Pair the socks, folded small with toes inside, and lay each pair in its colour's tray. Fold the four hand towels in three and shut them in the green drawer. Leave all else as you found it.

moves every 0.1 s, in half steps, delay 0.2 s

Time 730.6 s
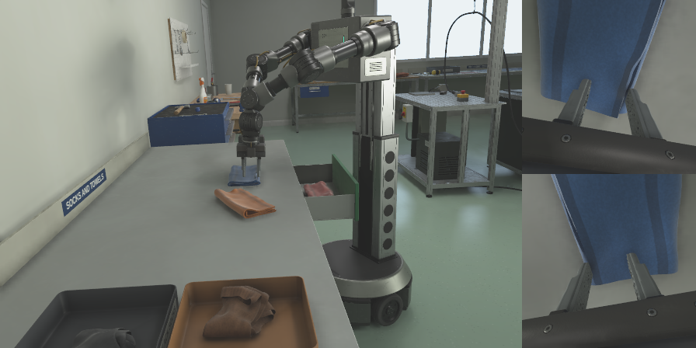C516 R484620706495600500400495500045e496519757 L485620663495600500600505500045e541517663

R501504498500500500500 L500504500
hold
hold
R500504500 L500502500
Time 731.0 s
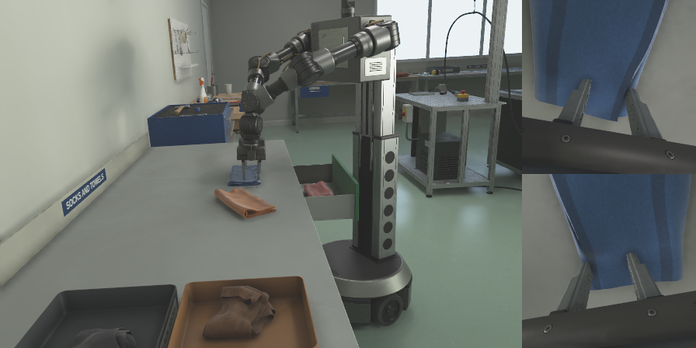C516 R485623705495600500400495500045e498521756 L485623662495600500600505500045e541520665

R500506500 L500506500
R500508500 L500508500
R500508500 L500510500
R500510500 L500510500
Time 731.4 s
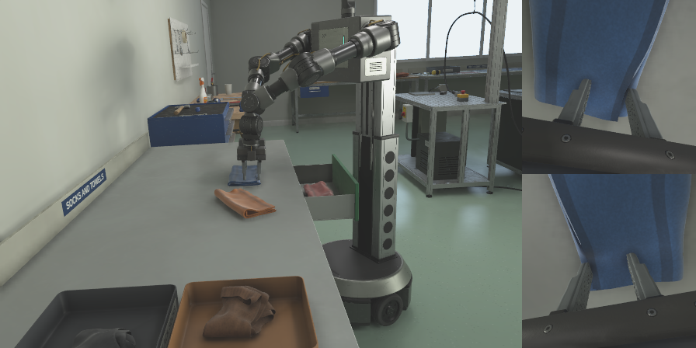C516 R485623705495600500400495500045e498521756 L485623662495600500600505500045e541520665

L500510500
R500510500 L500510500500500500500
hold
R497510501500500500492 L498510499500500500492
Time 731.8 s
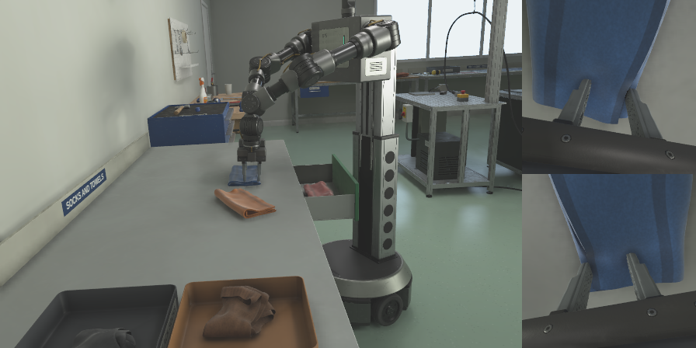C516 R485624705495600500400495500045e498522756 L485624662495600499600505500045e541521667

R496512500 L494510499
R491512500500500500490 L491510500501500498490
R488510501 L491512500501500498492
R486510502 L489510499501500498490
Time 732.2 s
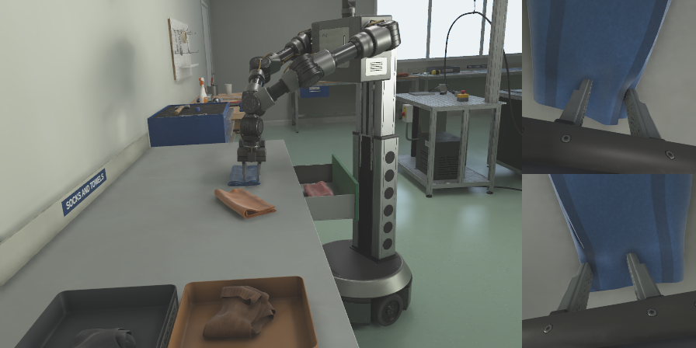C516 R485624705495600500400495500045e498522756 L485624662494600499600506500043e541522667

R484512501 L491512500501500498490
R483512502 L491512500499500497490
R485510503502500501490 L491512500499500497490
R485512503502500501490 L491512500501500498491
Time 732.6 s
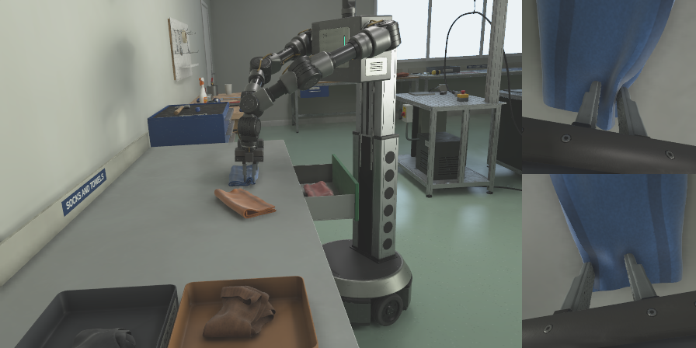C516 R483624705495600499400495500035e499522755 L482624662494600500600506500021e540524672

R490512502503500499490 L496512500500500500493
R492512503502500501490 L500512500500500500494
R496512503502500501490 L500512500501500498494
R496512503500500500491 L500512500501500498494
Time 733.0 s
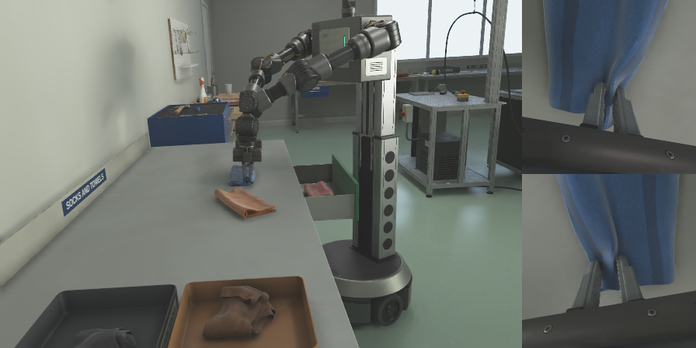C516 R481624705495600500400495500019e500523754 L480624662494600499600506500012e539526677

R498514504501500498493
R498512504501500498493
R498512504503500499493
hold
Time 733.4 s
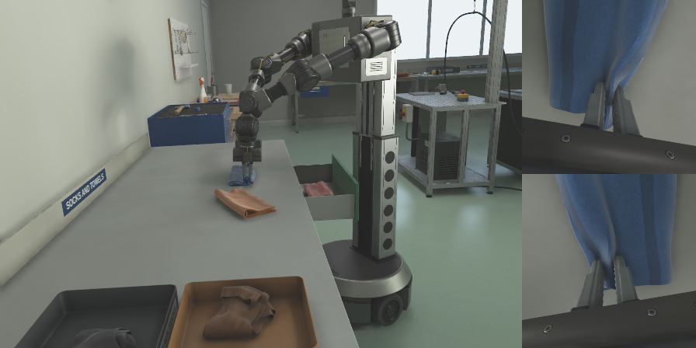C516 R481624705495600499400495500014e499522755 L480624662494600500600506500011e539526677

R498514504503500499494
R498514504503500499494
R498512504503500499494
hold
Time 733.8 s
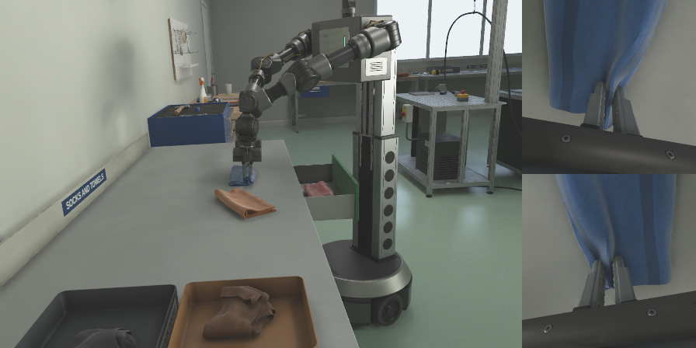C516 R481624705495600500400495500012e500522755 L480624662494600500600506500011e539526677

hold
R502496505500500500500 L504496500
R505478507499500502500 L508478502503500499500
R510466507499500502500 L513462502
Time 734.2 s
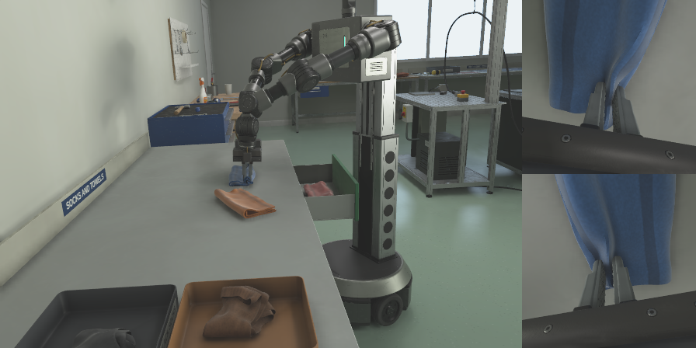C516 R481624705495600500400495500011e500523754 L480624662494600500600506500011e539526677

R516458504499500502500 L517452502504500502500
R528450503499500502500 L526446502
R539446502496498503500 L536442500504500502500
R548448502 L546442499504500502500
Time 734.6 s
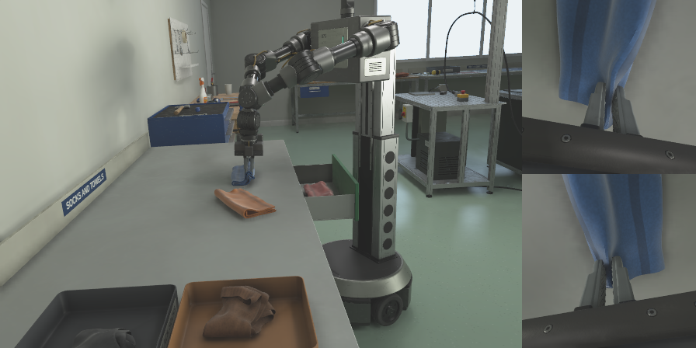C516 R483617706493600498400493500010e494518759 L483617663494600501600506500010e541518664

R554450501497500501500 L553446498504500502500
R554458501e494470499 L556454500504500500500
R549466501497498501500 L556464500504498500500e539468441
R540478505498494499500 L552476504504494502500
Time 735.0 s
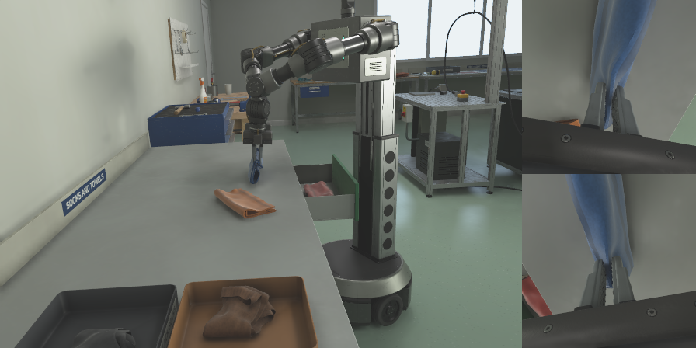C516 R493606706492600496400492500010e490511762 L492606663492600503600508500010e548508647

R530488511498488499500 L546484510502488501500
R526494520501484498500 L543492522501484498500
R523494530501484498500 L543494531501484498500
R521494538500484500500 L542494540501484498500
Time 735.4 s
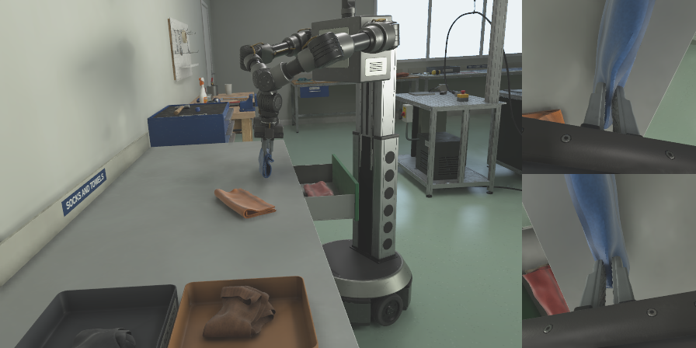C516 R501602707492600494401492494010e488508763 L503602665492600505600508506010e555503637

R521496547498484499500 L542494549501484498500
R519496555499484497500 L540494559501484498500
R517496563501484498500 L538496567501484498500
R513498567501484498500 L537496573500484500500e484508519
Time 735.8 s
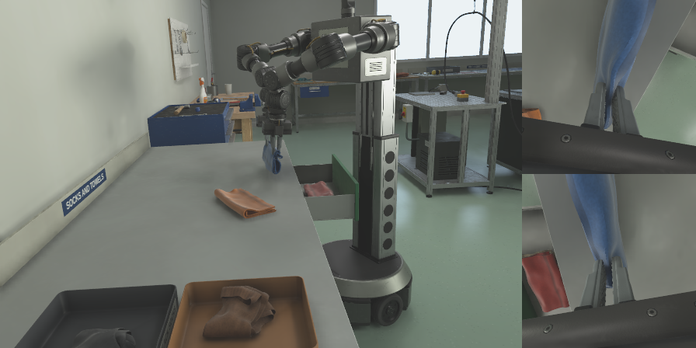C516 R505601713493599493401492485010e485507768 L510601672492600505599507515010e558504634

R510498573501484498500 L536498579500484500500e477508527
R506498580501484498500 L534498583501484498500e470510536
R504498579501484498500 L529500583503484499500e467510542
R502500553 L521500556e478508529
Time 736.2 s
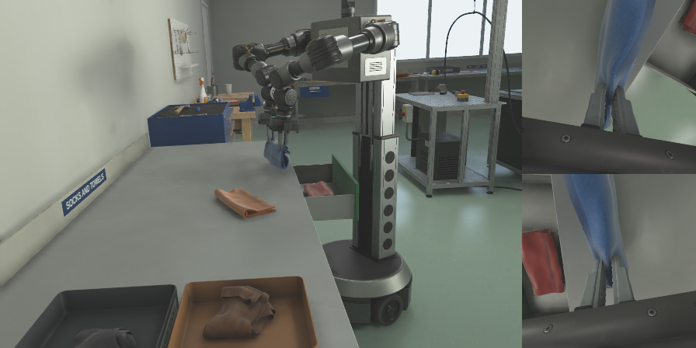C516 R508600729495600492404493473010e480507778 L519600688492600504596507527010e555506638

R501500521500496500500
R502500501500498500500 L503500499501498498500
L501502494
hold
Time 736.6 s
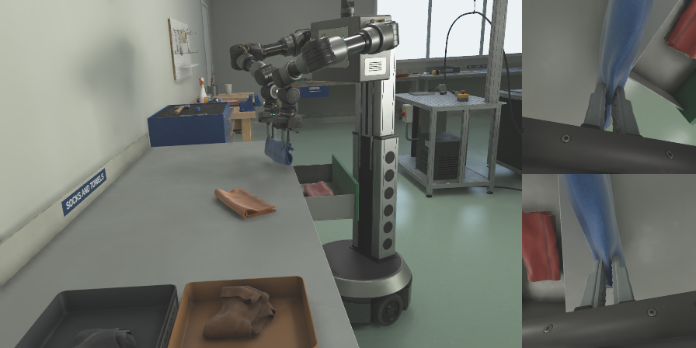C516 R508600738496600491406493468010e476506787 L522600698492600504595507532010e550507643

hold
hold
hold
hold
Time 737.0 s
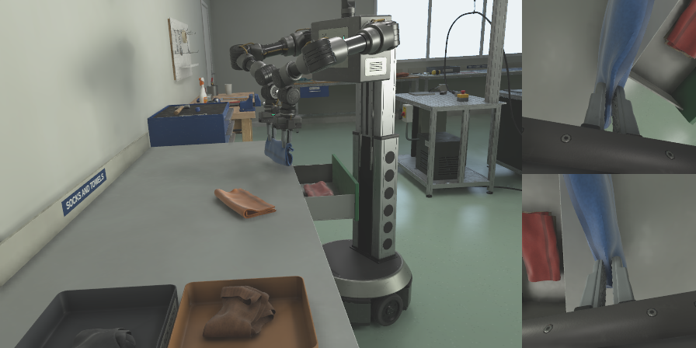C516 R508600738496600491406494467010e476506787 L522600698492600505594506532010e550508643

R501500498
hold
B499500499
B492500492
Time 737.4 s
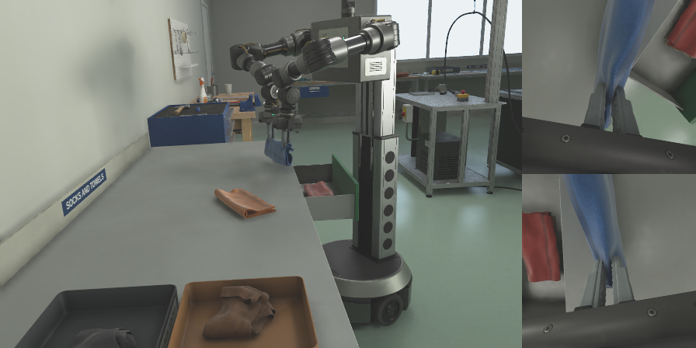C516 R508600737496600491406493467010e476506787 L522600697492600505594506532010e550508643

B479500479
L503496504 B464501464
R509496509 B452502452
B445503446
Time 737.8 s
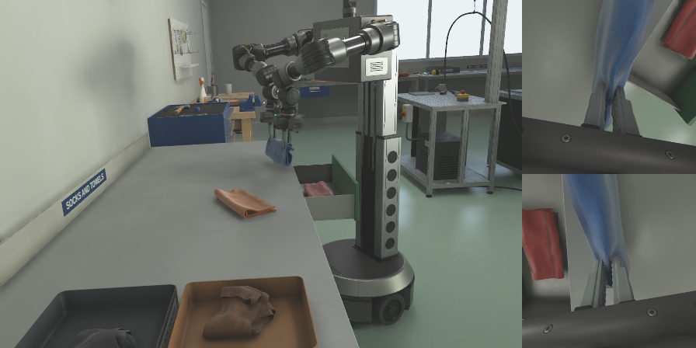C516 R511601743496600492404494471010e481506792 L523601703493600505596505529010e551508647

L510494508 B443503446
R502498501 B446502450
B454502458
B466501467
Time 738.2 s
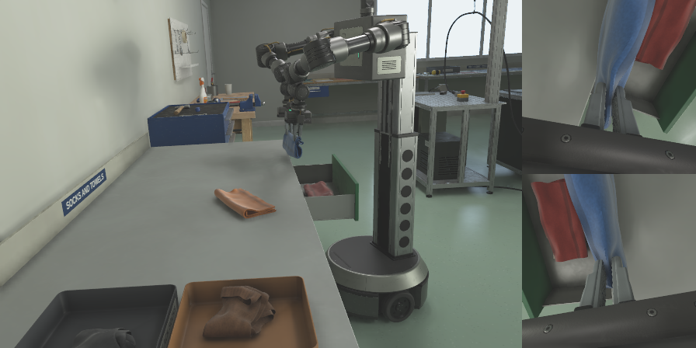C516 R533600771494599492401493486010e507506821 L538599729493600506599506514010e554507667

L495504495 B481501482
R495502497 L496502497
hold
hold
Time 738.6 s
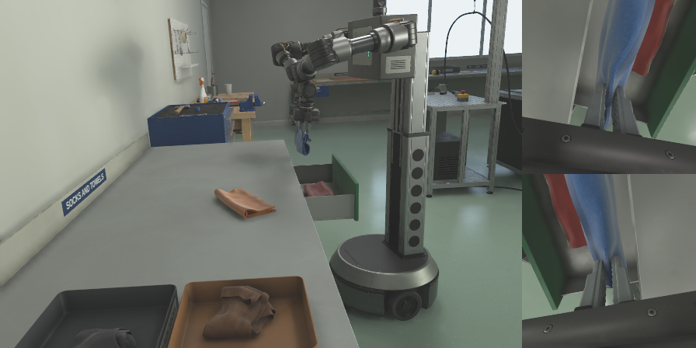C516 R545600782493599492400493494010e527506838 L547599739493600506600507506010e558508679

hold
hold
hold
hold
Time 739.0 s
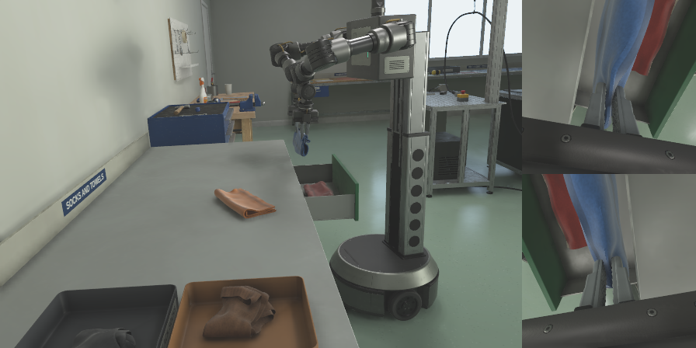C516 R543600780494600493400494494010e527506837 L545600738494600507600506506010e558508679

hold
R498500500 L498502498500502500500
hold
hold
